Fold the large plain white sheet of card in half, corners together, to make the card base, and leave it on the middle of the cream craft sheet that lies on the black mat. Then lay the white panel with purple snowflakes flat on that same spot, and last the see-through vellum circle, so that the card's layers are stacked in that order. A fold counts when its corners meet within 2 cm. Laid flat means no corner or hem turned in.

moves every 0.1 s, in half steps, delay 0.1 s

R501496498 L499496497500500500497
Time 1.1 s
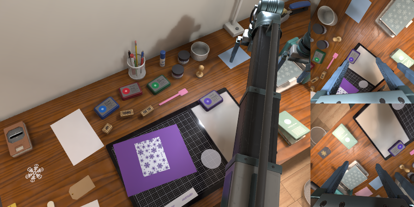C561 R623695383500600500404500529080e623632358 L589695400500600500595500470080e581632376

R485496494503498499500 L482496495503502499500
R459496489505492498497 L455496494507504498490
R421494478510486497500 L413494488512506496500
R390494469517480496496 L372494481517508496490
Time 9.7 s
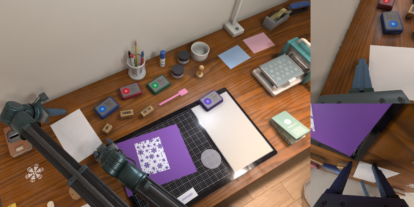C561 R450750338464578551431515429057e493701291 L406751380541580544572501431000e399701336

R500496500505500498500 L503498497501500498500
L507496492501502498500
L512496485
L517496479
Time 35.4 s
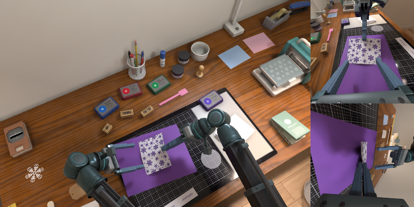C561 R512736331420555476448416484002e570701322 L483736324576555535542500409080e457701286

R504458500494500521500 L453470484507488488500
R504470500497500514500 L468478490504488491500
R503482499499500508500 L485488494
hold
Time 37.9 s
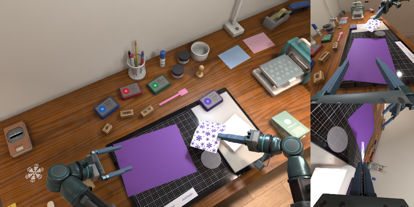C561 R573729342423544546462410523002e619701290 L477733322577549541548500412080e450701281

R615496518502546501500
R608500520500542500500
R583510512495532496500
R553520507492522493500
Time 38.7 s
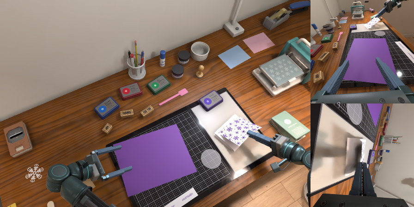C561 R595738346445558561461418543002e627701283 L477733322577549541548500412080e450701281

R501526496489500489500
R501518496492500493500
R501508496495500496500
R501502498
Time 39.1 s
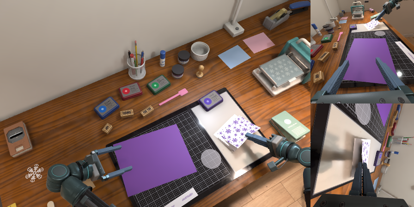C561 R595741345448563558458422547002e625701285 L477733322577549541548500412080e450701281

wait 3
R500496500501500503510
R499494502501500503518
R497494503
R497498503
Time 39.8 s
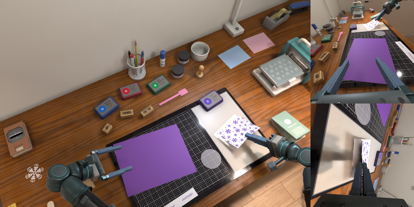C561 R595741346448562558458422546002e625701285 L477733322577549541548500412080e450701281

R500504500497500497500
R503510497496500494507
R508510490495500496500
R515508484495500496503
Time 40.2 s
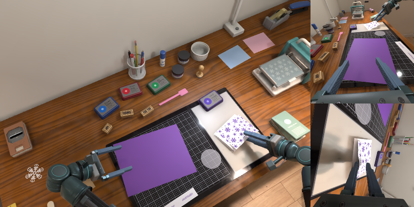C561 R595742345449565556456424548021e625701286 L477733322577549541548500412080e450701281

R522506476497500497500
R526502471498500499504
R527492469501498503500
R526484471507498505500
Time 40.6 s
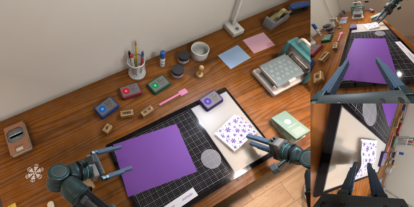C561 R600743341450566555456425549028e628701281 L477733322577549541548500412080e450701281

R519482477508498507500
R513482483506498507500
R507488492505498504500
R503494497502500501503
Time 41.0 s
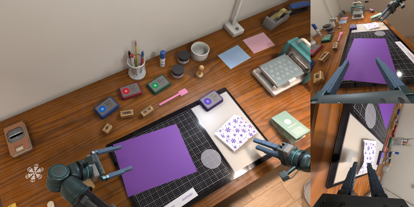C561 R603740337446561558458421545028e632701276 L477733322577549541548500412080e450701281

R502498501500500500500
hold
R500498500
hold
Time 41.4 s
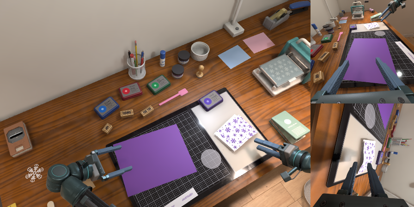C561 R603740337446561558458421545031e632701277 L477733322577549541548500412080e450701281

hold
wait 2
R490496509509500493503
R479492522516502485511
R457490539527504474500
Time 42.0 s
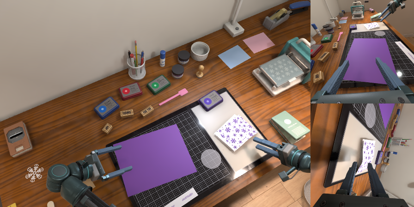C561 R601739339449561561454421540031e629701276 L477733322577549541548500412080e450701281

R439486554534506462520
R421484549535506453500
R409482536531506452516
R411488509524506454500
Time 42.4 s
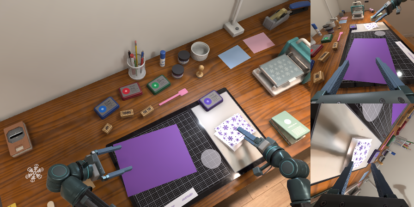C561 R583737349473556578429433524060e607701276 L477733322576549541548500412080e450701281

R417494488515506454500
R425500467509504454508
R430508443500506449500
R440514422494506442508
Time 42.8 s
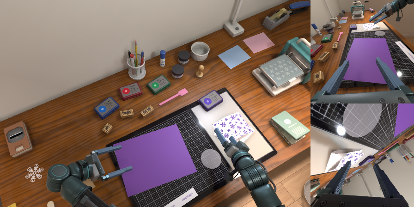C561 R568738342493558581413457523068e583701269 L477733322576549541548500412080e450701281

R456516408488506442500
R473516408483504449504
R486512429485502460500
R496508456488502474500
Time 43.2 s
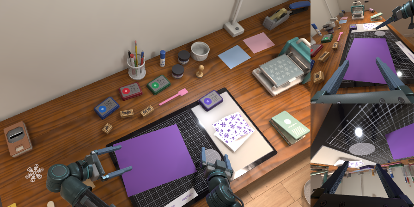C561 R560741325518563576404494528080e565701259 L477733322577549541548500412080e450701281

R501504481
R502502494497500497500
hold
hold
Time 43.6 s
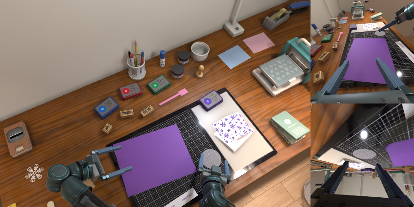C561 R560742322522564574404500529080e563701258 L477733322577549541548500412080e450701281

hold
R499510502493500502500
R497522503485500505500
R495532502480500507500
R496534500478500507500
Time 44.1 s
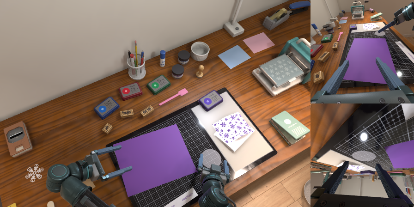C561 R560745323521569569404500529080e563701262 L477733322577549541548500412080e450701281

R497526501481500506500
R500516500488500504500
R501506498
R503502499497500501500
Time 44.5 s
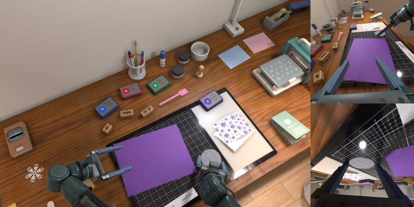C561 R559750323518577561404500529080e563701266 L477732322577549541548500412080e450701281

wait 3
R503500499500500500460
R503500499500500500460
R503500499498500499460
hold
hold
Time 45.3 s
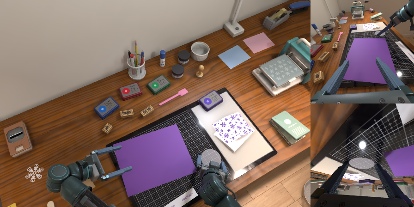C561 R559750323518577562404499529067e563701265 L477732322577549541548500412080e450701281

R505500498498500499490
R503500499500500500490
R504500500500502500490
R504500500498502499490
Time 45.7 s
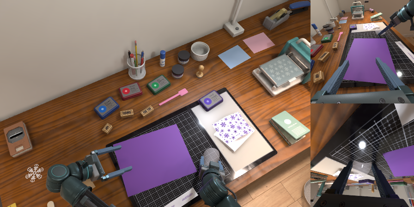C561 R559750323518577562404499529050e563701265 L477733322577549541548500412080e450701281

R504500500498500499490
R506500500498500499490
hold
hold
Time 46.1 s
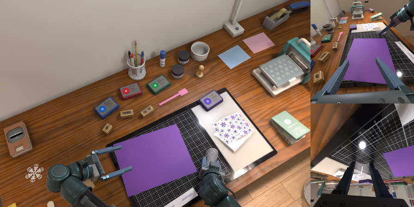C561 R558750323518577561404500529034e563701265 L477732322577549541548500412080e450701281

R504500500500500500497
hold
hold
R504496501
R507482503510502495500
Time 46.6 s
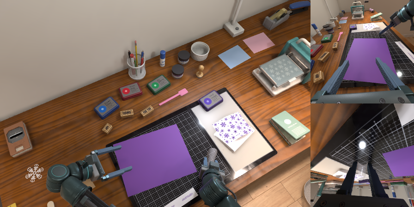C561 R559750323518577562404500529031e563701265 L477733322576549541548500412080e450701281

R511466506522500493500
R511456504527500491500
R509456505526500493500
R505470504519500494500
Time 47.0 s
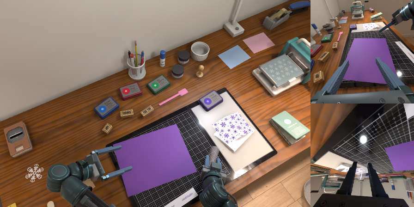C561 R560743324522567571404500529031e563701260 L477733322576550541548500412080e450701281

R502486501
hold
R501498498
R503498499 L506498500500500500495
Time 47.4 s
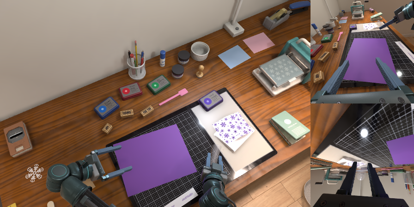C561 R561740324523562575404500529031e563701259 L477732322576550541548500412080e450701281

R506498507500494500500 L520498510
R510498519500486500500 L540498519500500500483
R514496537500476500500 L567500536499502502500
R518496554502470501500 L592500550501502503479
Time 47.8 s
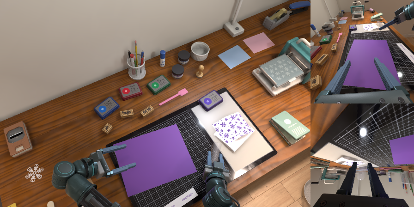C561 R562740328515562577402500519031e568701261 L485733326577550541547500412063e457701285

R524494560502466501500 L605502557499502502500
R529494558502464501500 L607502556499504502486
R538494553502462501500 L608502558499504502500
R543494544502464501500 L606500558499502502487
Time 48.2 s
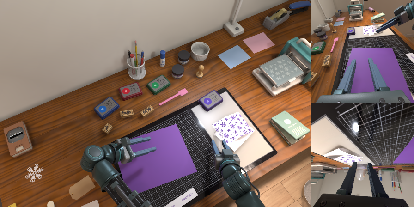C561 R568740341495561579400499494031e582701269 L508734339577551538545500410035e475701295

R551494534503464499500 L608500558499502502500
R555494525503464499500 L606500558501502503487
R557492513502464501500 L608500558501502503500
R555494502502464501500 L606502558499502502491
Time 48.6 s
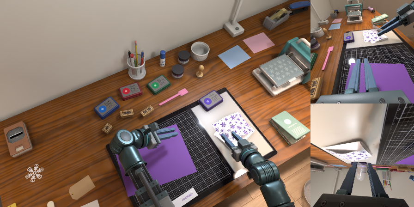C561 R579739347475560576405500469031e600701275 L530735351577553537543500410009e493701305

R553494490502464501500 L603504556499502504500
R549494484502462501500 L599506555498502506500
R545492483504462501500 L592510550497502507500
R538492489504466501500 L584514545496502509500
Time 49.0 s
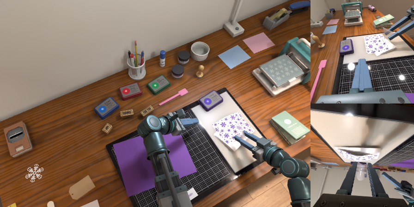C561 R590738345455559567417500445031e618701278 L552737363575556534541500409000e510701317

R529494498502472501500 L580518543496502511500
R519496505502480501500 L574518541496502511500
R511496504 L558512533497502507500
L539506521498502506500
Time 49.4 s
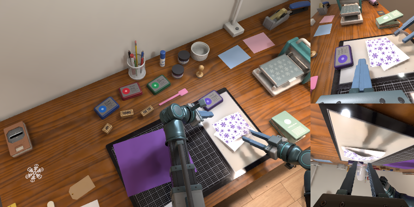C561 R595738345445558561426500433031e626701283 L568741372571563531539500408000e524701327

R499498497500500500500 L519502507
hold
hold
hold
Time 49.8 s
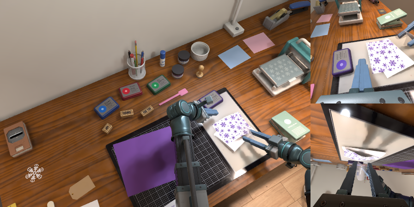C561 R594738345445558561426500433031e626701283 L569742372571564530539500408000e527701328

hold
hold
L498496499
hold
R501498498
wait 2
L501508496498500506500
L502518494495500513500
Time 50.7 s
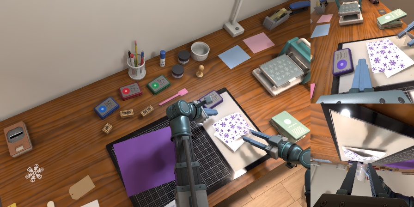C561 R595738345445558561426500433031e626701283 L569742372571564530539500408000e527701328

L503526493494500517500
L504530491492500521500
L505524487494500517500
L506512485496500509500
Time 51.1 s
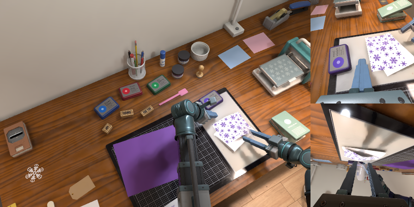C561 R595738345445558561426500433031e626701283 L570748371562574527539500408000e532701329

L503502480499500504500
L500500477
L498498471
L496498471
